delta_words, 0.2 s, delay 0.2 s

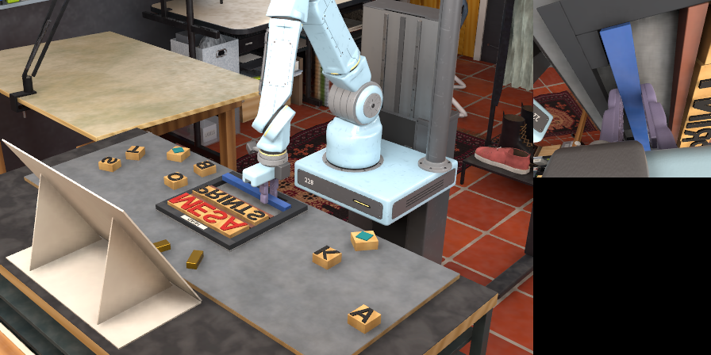R 2 815 1519, -3 100 3, -71 0 -70, 19. Base. Camera 855, -1 45 89, 100 1 0

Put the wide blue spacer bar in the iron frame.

R right 2 down 7 away 3 tipnear 1 tipright 2 close 19 B500500500
